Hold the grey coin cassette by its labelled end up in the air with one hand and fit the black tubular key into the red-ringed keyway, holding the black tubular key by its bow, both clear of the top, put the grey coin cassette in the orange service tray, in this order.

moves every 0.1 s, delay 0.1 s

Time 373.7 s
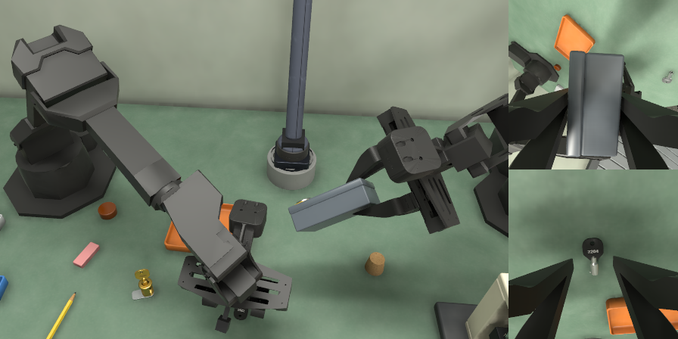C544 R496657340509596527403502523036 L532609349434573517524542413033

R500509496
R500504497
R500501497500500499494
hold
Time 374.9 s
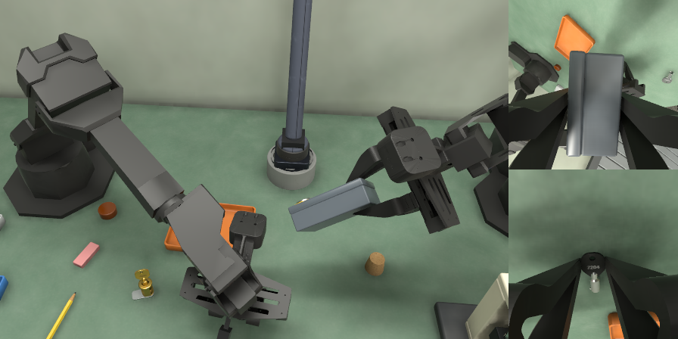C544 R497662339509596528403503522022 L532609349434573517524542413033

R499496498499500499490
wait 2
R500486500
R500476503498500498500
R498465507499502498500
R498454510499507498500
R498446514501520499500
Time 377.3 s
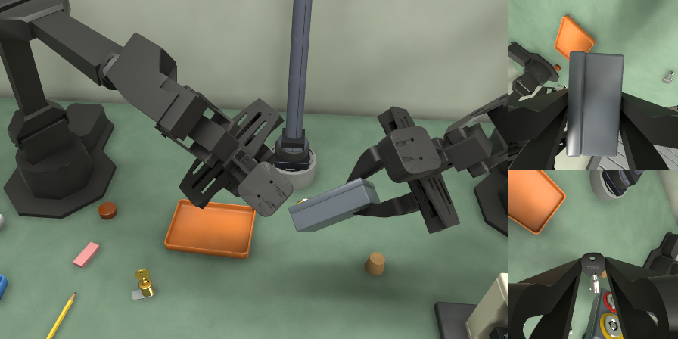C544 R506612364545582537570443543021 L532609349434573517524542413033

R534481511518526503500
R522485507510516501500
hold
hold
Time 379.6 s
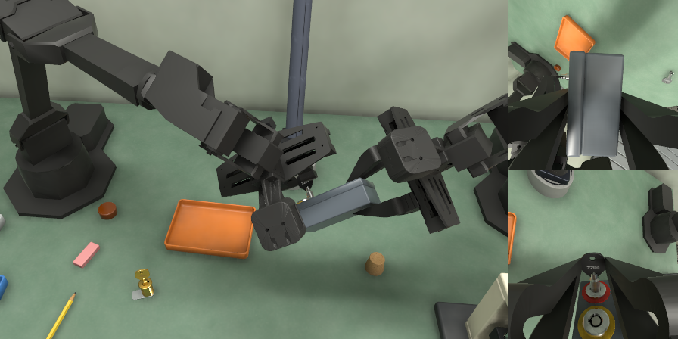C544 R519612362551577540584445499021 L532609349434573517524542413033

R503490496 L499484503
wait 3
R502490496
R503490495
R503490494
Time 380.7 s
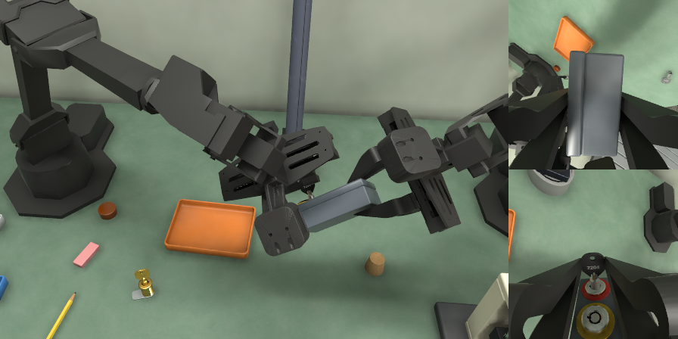C544 R520613361550577540584446500021 L533609349435574517524542412033

R500494482496504497500 L494478517500504506500
R499494482 L494478517
R500492489497502497500 L495480512499502505500
R501490495498501497500 L497482506498501505500
R501489497498500497500 L497483504
hold
L497483504498500504500
L497483504498500504500
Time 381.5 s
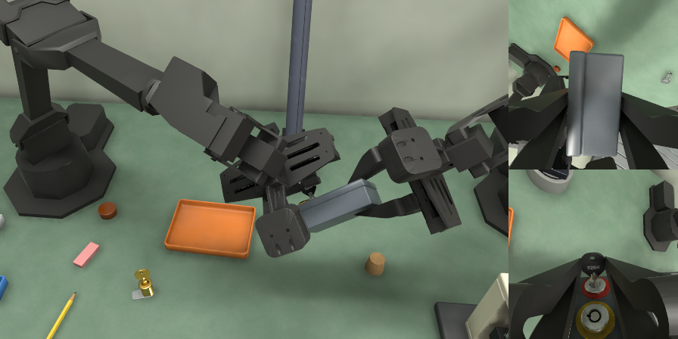C544 R520613361550577539584445500021 L533609349435574517524542412033

hold
R501489497499501497519
L499483503
R501488497 L500483502
R498482497498500497500
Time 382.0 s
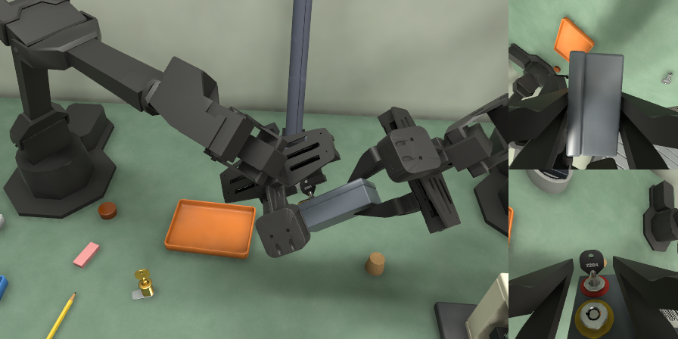C544 R520613361551577539584445500036 L533609349435574517524542412033

R494476497498500496526
R489472497
R481469497498501497500
R469465500498500496500
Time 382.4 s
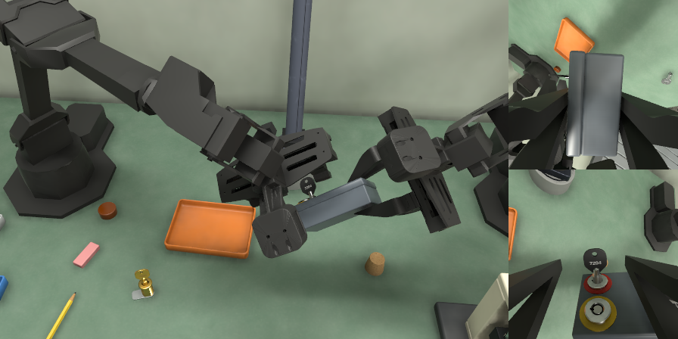C544 R519612360550577540584446500058 L533609349435574517524542412033

R455468502499499496500 L499484501499499504500
R441477499501497496500 L490487503502498504500
R430488495503497496500 L480492506506496504500
R421498492504496496500 L464498513512494504500
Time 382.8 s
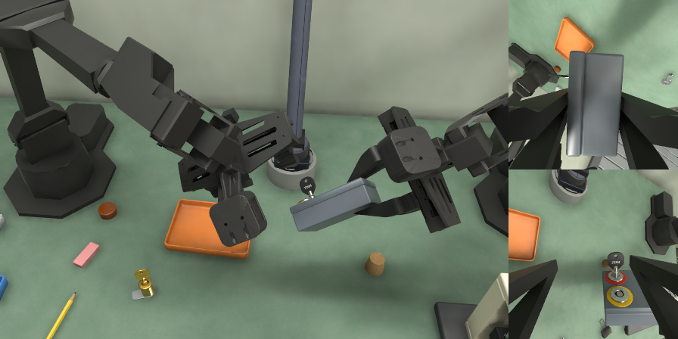C544 R505607360550576542583444502066 L532609349435574518525543413033

R417504492505496495500 L451503522517492504500
R416506493506497493500 L444506529520491504500
R416509494507498490500 L441508532522490504500
R417512494509498488500 L441509532523489505500
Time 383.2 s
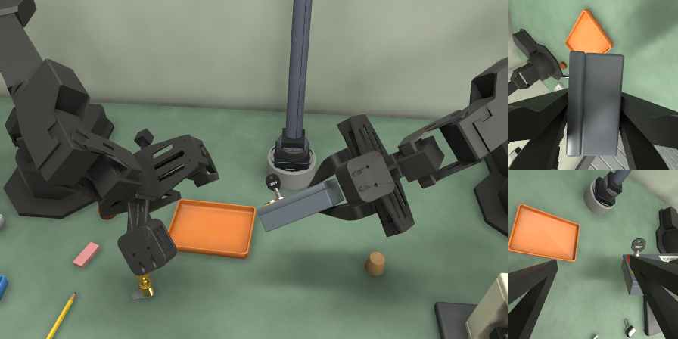C544 R482610358550572549581442502066 L522614355433571524532557424033

R421515494510499487500 L442509531523489505500
R434513495509500488500 L442508529523489505500
R450508497506500491500 L443507529523489504500
R470504499504500494500 L448507526520490504500
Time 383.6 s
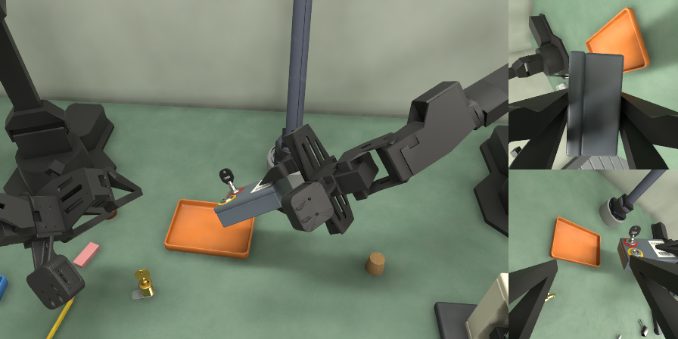C544 R454617355558558557573431497066 L503623366429562534541575449033

R486501501 L453507523518491505500
L458507520515493505500
L461508518514494505500
L463508517513494505500
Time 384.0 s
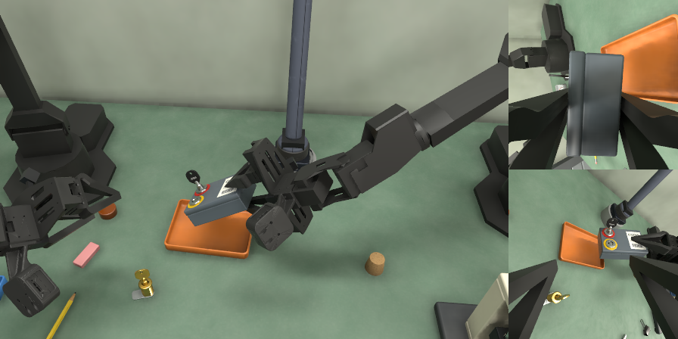C544 R449618355560555559570429495066 L491630373426555539545583467033

L465507517512494505500
L469502515510495505500
L474497512508496505500
L481490508
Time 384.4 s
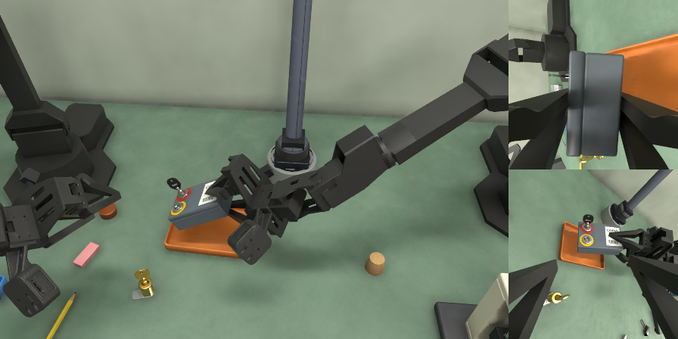C544 R449618355560555559570429495066 L482639378424550541547587482033

hold
hold
hold
L495487502500501504500
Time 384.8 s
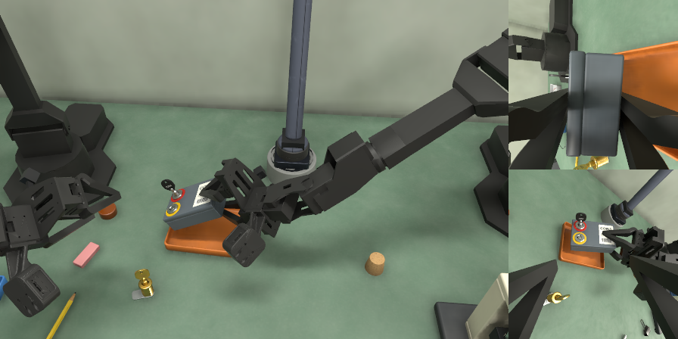C544 R449618355560555559570429495066 L480641379423548542547587487033

L497493503
L498500504
L498505503
L498507503
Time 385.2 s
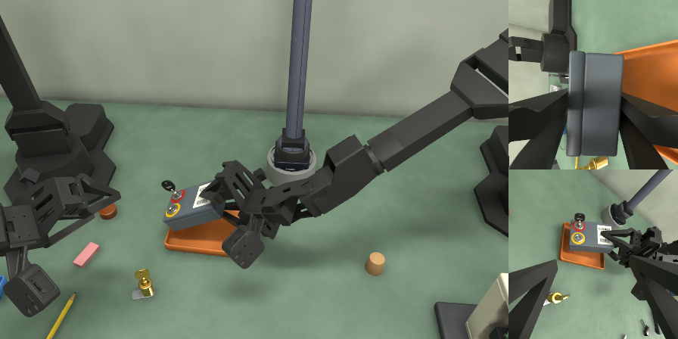C544 R449618355560555559570429495066 L479642380422547542546588486033

L497504502
L497499502
hold
L497492502
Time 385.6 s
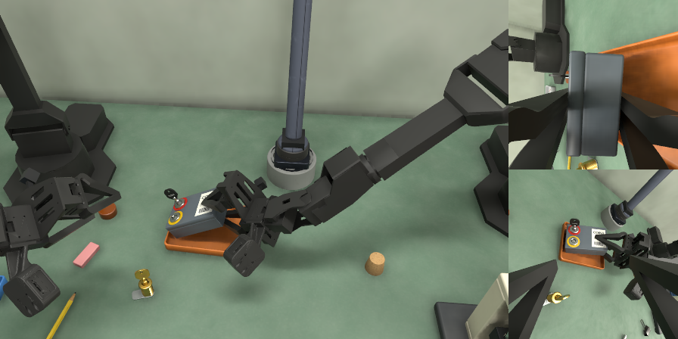C544 R449618355560555559570429495066 L480648380422547542546588487033

hold
hold
L498490502500501502510
L498490502499501502533
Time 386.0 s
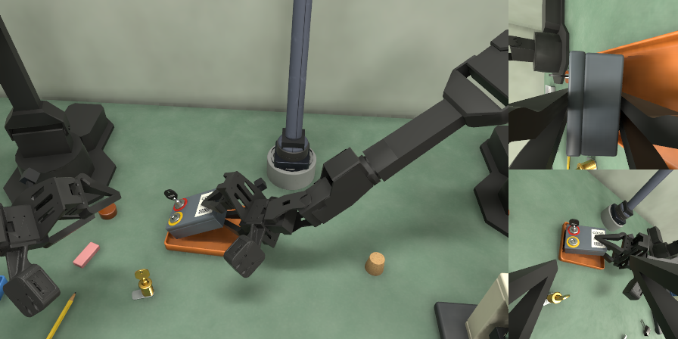C544 R449618355560555559570429495066 L480648380422547542546588487034

L497487501499501500500
L496485500498500497500
L497490500498500492500
L498494501497500490500
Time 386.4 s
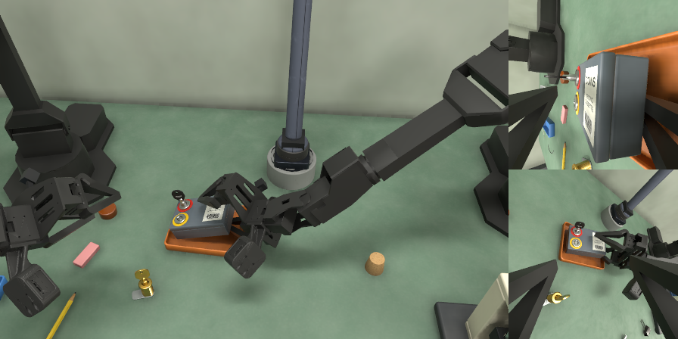C544 R449618355560555559570429495066 L480649380425550542550586487066

L499497501496501489500
L499499501495501489500
L499498500495502489500
L500497500496502490500
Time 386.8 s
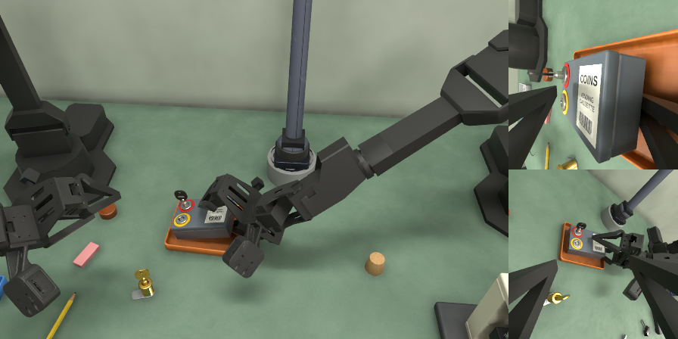C544 R449618355559555559570429495066 L482653379434563540563576486066

L501493500496502491500
L501491500496501492500
L502490500497501493500
L502488500497501493500
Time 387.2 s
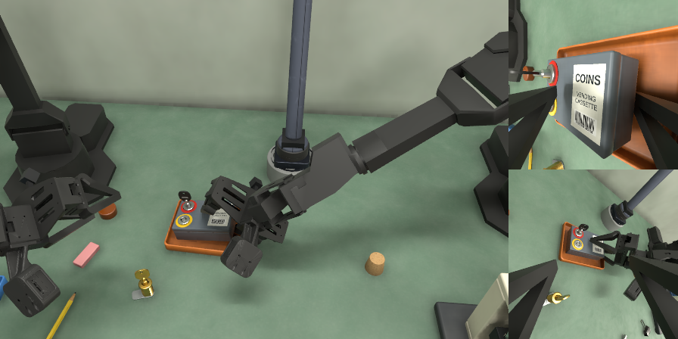C544 R449618355559555559570429495066 L484655379442572539572567484066

L503477497497500495500
L504464494497500498500
L507448492497500500500
L510431489497500502500
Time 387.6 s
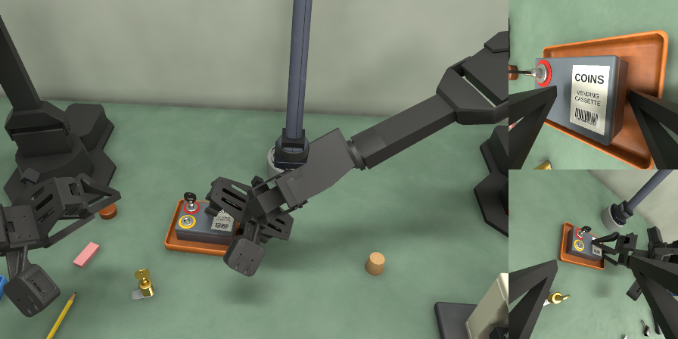C544 R449618355559555559570429495066 L488655378452579538580557482066

L514418483496499502500
L518414479496499501500
L518417478497499500500
L516426481497499501500
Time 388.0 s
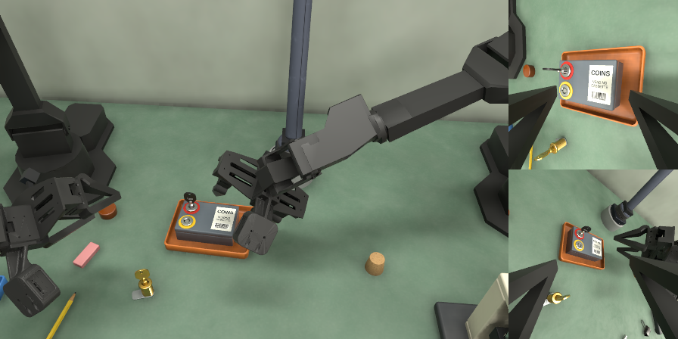C544 R449618355559555559570429495066 L493641376455581537582554481066

L510443486
hold
hold
hold
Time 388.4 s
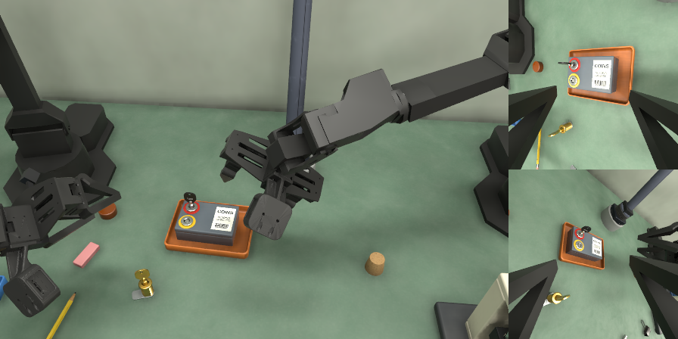C544 R449618355559555559570429495066 L497628371458583536584550481066

hold
hold
hold
hold
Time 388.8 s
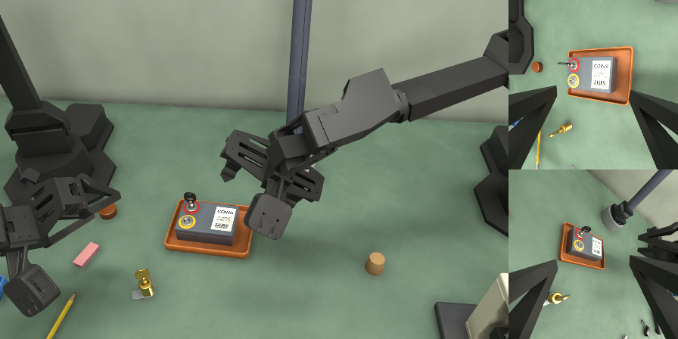C544 R449618355559555559570429495066 L498628371458584536584550481066

hold
hold
hold
hold
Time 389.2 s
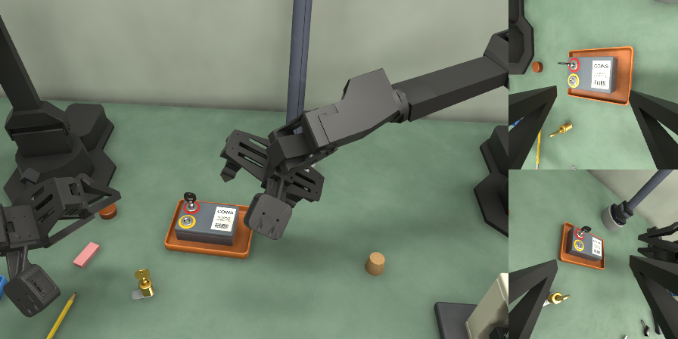C544 R449618355559555559570429495066 L498628371458584536584550481066

done
